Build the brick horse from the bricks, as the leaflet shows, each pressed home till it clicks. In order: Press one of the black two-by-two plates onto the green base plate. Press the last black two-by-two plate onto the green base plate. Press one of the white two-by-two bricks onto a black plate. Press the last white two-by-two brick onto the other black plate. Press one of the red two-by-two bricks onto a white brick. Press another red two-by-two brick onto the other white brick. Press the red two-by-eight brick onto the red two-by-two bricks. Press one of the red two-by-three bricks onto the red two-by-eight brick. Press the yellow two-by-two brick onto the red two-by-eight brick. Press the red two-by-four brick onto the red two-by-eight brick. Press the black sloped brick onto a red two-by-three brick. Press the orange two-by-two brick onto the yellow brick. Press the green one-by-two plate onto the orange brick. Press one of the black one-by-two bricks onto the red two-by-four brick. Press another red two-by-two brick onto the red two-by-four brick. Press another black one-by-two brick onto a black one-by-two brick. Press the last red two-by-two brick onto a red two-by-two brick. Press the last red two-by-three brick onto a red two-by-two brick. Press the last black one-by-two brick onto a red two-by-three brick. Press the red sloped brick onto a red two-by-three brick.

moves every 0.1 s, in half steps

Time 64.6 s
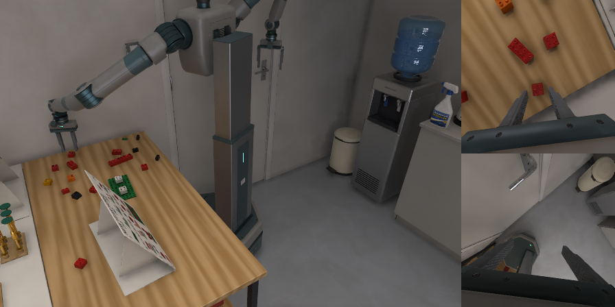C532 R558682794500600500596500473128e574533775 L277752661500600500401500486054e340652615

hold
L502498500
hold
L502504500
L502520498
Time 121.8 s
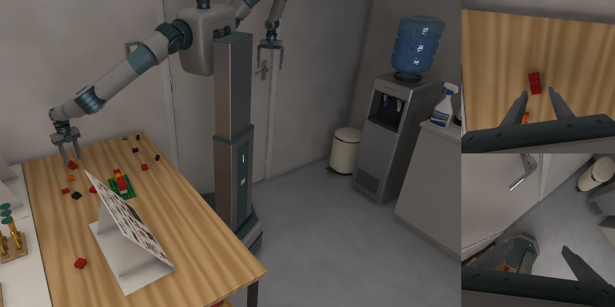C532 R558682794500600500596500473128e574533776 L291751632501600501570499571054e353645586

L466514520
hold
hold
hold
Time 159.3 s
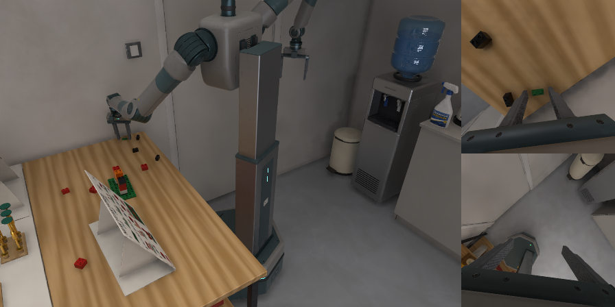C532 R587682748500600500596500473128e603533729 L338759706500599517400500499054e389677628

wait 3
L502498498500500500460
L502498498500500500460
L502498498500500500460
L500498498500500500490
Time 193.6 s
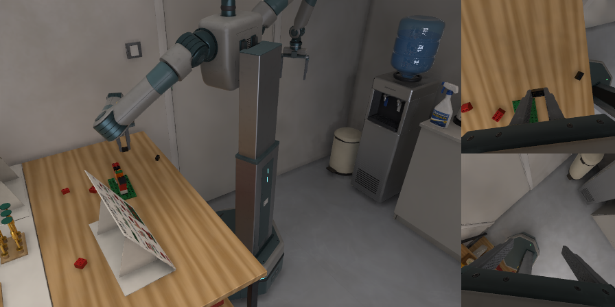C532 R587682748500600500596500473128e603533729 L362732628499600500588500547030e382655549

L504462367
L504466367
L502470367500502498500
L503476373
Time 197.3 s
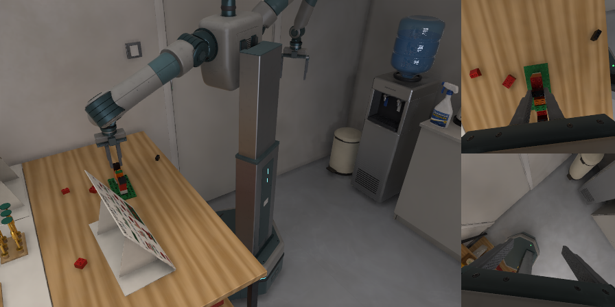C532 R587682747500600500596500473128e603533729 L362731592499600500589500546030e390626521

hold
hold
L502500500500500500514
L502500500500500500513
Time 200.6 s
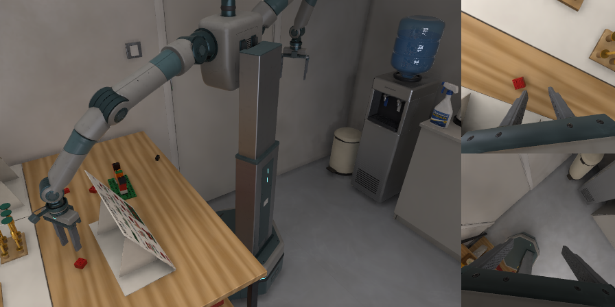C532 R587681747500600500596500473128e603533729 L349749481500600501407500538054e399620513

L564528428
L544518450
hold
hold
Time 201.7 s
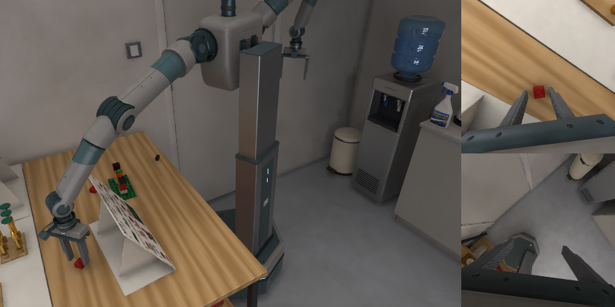C532 R587681747500600500596500473128e603533729 L358753471500600500404500529054e402627513

hold
hold
L500498502
hold
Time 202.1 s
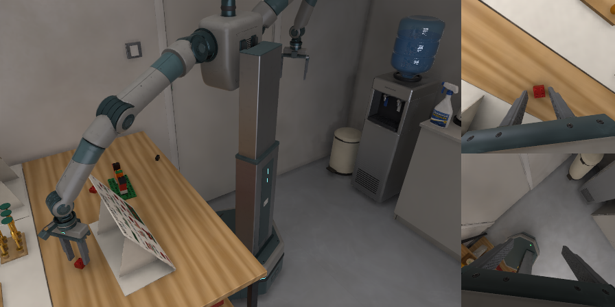C532 R587681747500600500596500473128e603533729 L358753471500600500404500529054e402626512

hold
L499514508
L499528512
L499532512
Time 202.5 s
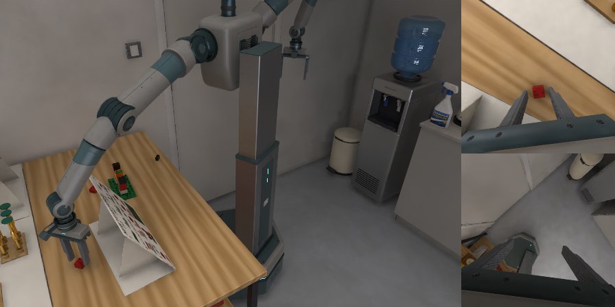C532 R587681747500600500596500473128e603533729 L358755471500600500404500529054e403629513

L499524508
hold
hold
L502500502
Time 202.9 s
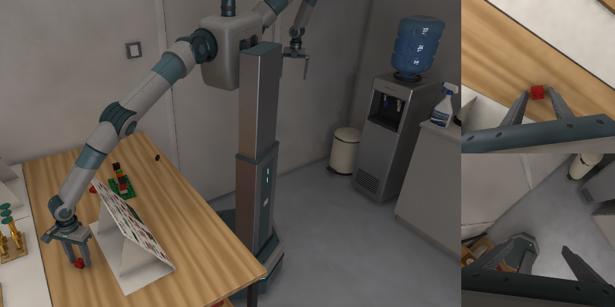C532 R587681747500600500596500473128e603533729 L357758472500600500404500529054e403633514

hold
hold
hold
L500498500500500500460
L500498500500500500460
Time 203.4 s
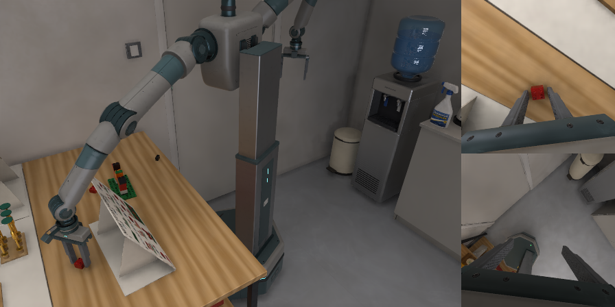C532 R587681747500600500596500473128e603533729 L358758472500600500404500529049e403633514

L500498502500500500466
hold
L500494502
L498472504
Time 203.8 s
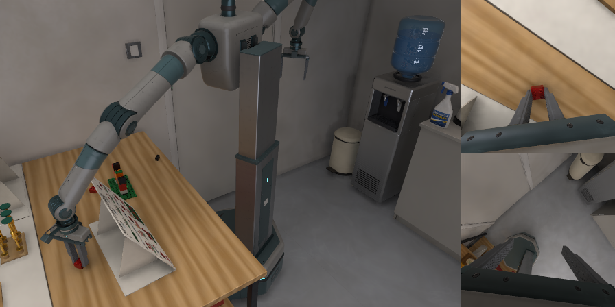C532 R587681747500600500596500473128e603533729 L358758472500600500404500529030e403633514

L491448509500502500500
L475436529500508500500
L456440554500516500500
L439448578500532500500
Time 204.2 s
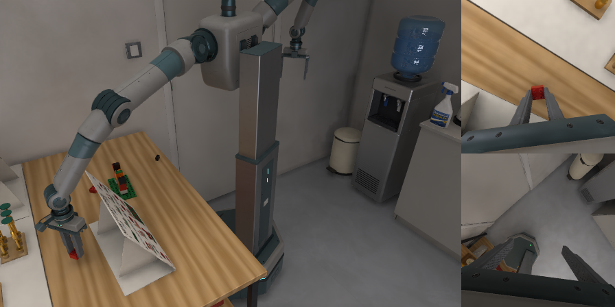C532 R588681747500600500596500473128e603533729 L353749478500600500406500534030e400621512

L427452595500546500500
L424452606502558500500
L425452614502564500500
L429450617500568500500
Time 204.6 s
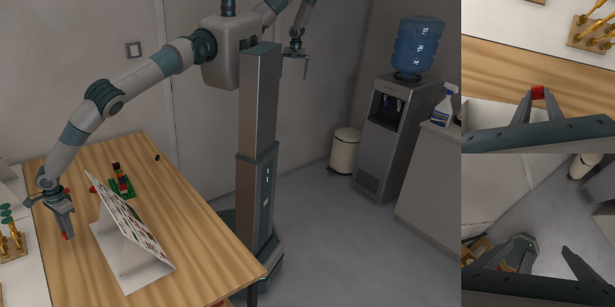C532 R587681747500600500596500473128e603533729 L340741495500600500423500563030e396612514

L436450620500570500500
L444452623500572500500
L451452629502574500500
L461456631502576500500
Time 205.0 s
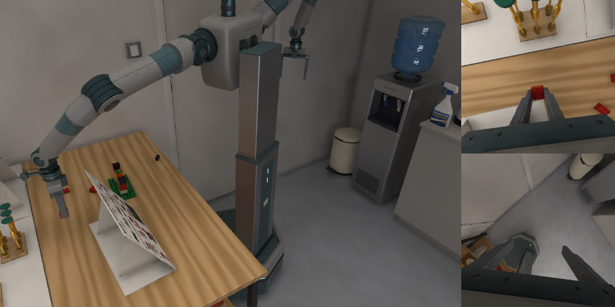C532 R587681747500600500596500473128e603533729 L331734516500600500456500590030e394609515

L472456634502578502500
L484460637500578502500
L494462640500580500500
L507466640500580500500
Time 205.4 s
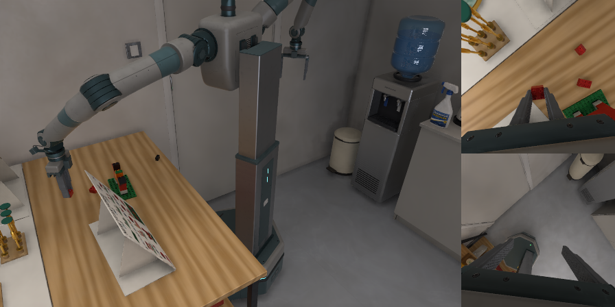C532 R587681747500600500596500473128e603533729 L329727539500600500501500600030e392608515

L519470639502580500500
L532476637502580500500
L542478636502578500500
L554482635500578500500
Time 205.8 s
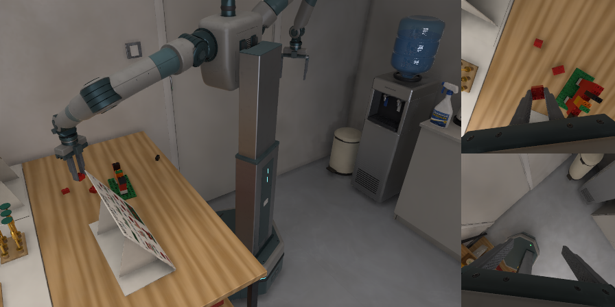C532 R587681747500600500596500473128e603533729 L334723562499600500546500589030e391612517

L562484630500574500500
L569488627500572500500
L575488620502568498500
L582490615502562498500
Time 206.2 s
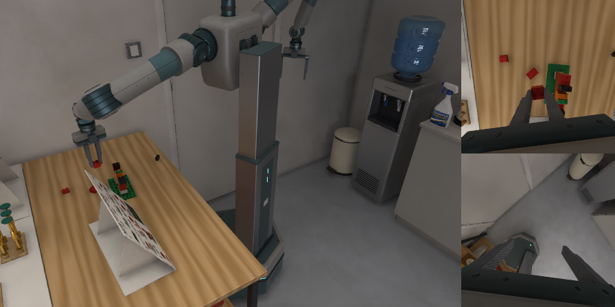C532 R587682747500600500596500473128e603533729 L346721583499600500578501562030e390618519

L581492605502550498500
L573502588500532500500
L558508566500516500500
L537514540
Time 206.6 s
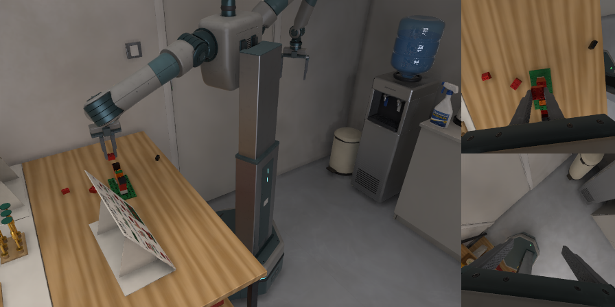C532 R587682747500600500596500473128e603533729 L358722597499600500588500547030e389626523

L518514518
L507512505
hold
hold
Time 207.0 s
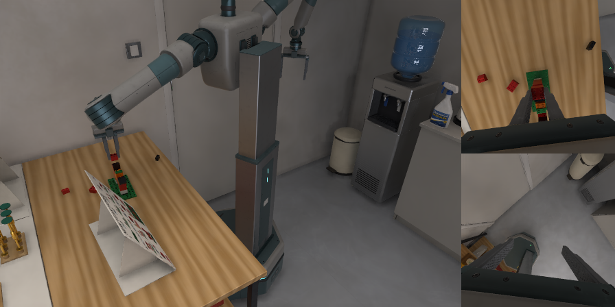C532 R587682747500600500596500473128e603533729 L359724598500600500588500547030e389629524

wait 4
L500498498
hold
hold
hold
L502512498
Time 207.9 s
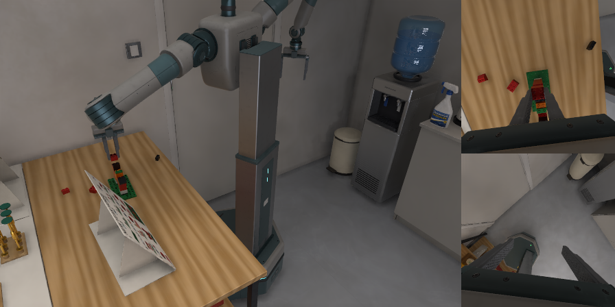C532 R587682747500600500596500473128e603533729 L359724598500600500588500547030e389629524

L503522496
L505530493
L503528494
L503520496
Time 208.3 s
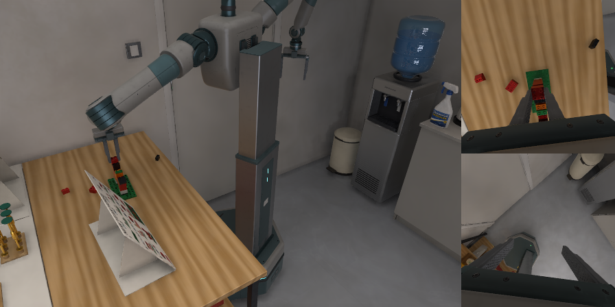C532 R587682747500600500596500473128e603533729 L359728597500600500588500547030e389631524

L504512498
hold
hold
hold
hold
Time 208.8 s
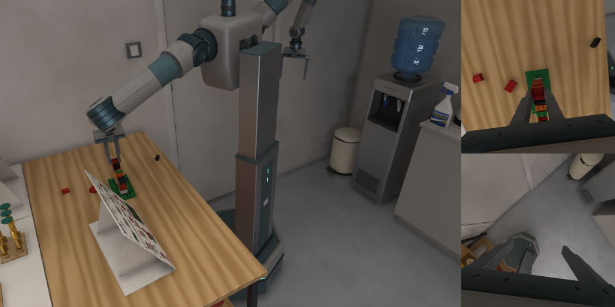C532 R587682747500600500596500473128e603533729 L359730597500600500588500547030e389631524

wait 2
L502500500
L502502500
L502504500
L502506500
L502508500
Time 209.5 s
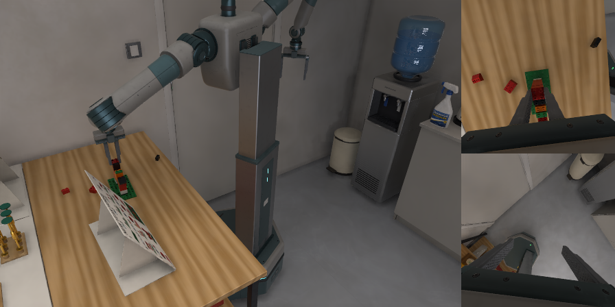C532 R587682747500600500596500473128e603533729 L359730597500600500588500547030e390632524

L502516500
L502522500
L502522500
L502516500
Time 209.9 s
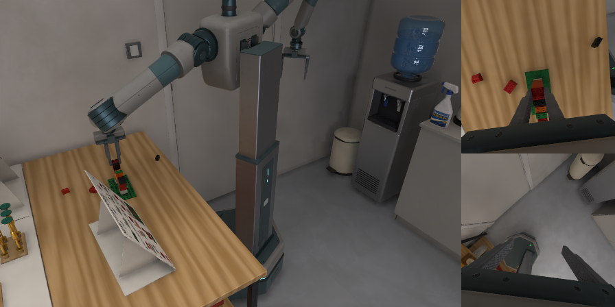C532 R588682748499600500596501473128e603533729 L359731597499600500588501547030e390633524

L502510500
L502502500
hold
hold
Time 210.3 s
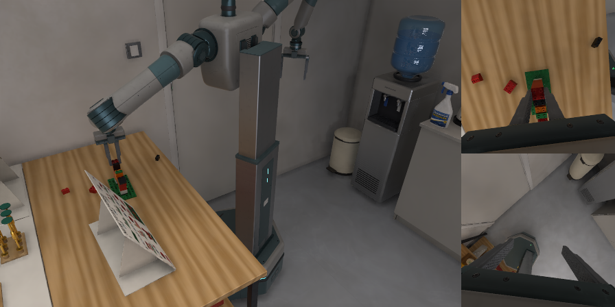C532 R587682747500600500596500473128e603533729 L359731597499600500588500547030e390633524

hold
hold
L502498500
hold
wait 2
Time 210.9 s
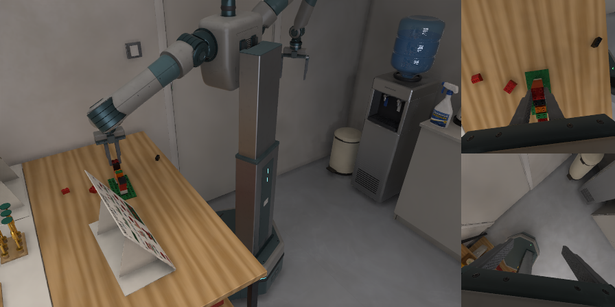C532 R587682747500600500596500473128e603533729 L360731597499600500588500547030e390632524

L500498500500500500514
L500498500500500500513
hold
hold
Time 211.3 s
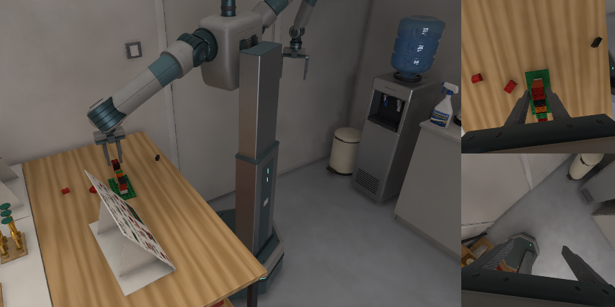C532 R587682747500600500596500473128e603533729 L359731597500600500588500547043e390632524

L500490500
L500468498
L495452495500504500500
L484452488500514500500
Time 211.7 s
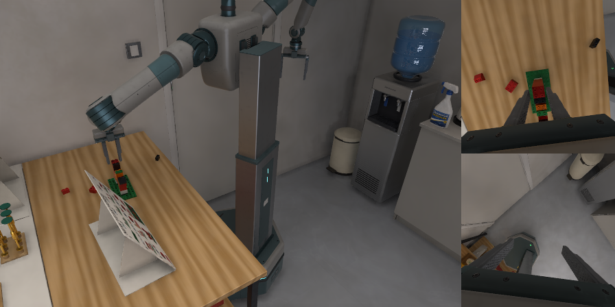C532 R587681747500600500596500473128e603533729 L359727597499600500589500546043e389630523

L472464481500526498500
L461482474500536498500
L455496473500542500511
L452510469500544500500
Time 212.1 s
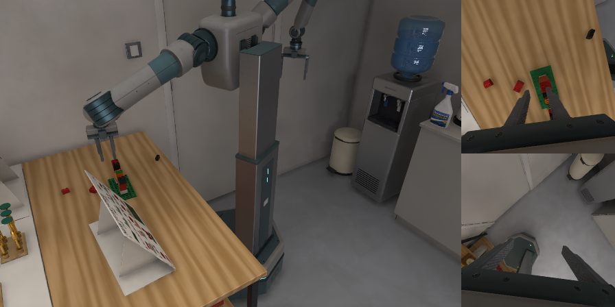C532 R587682747500600500596500473128e603533729 L353723594500600500596500530043e389626523

L454522469500546500500
L454540471500546500500
L454560471500546500500
L452580471500546502500
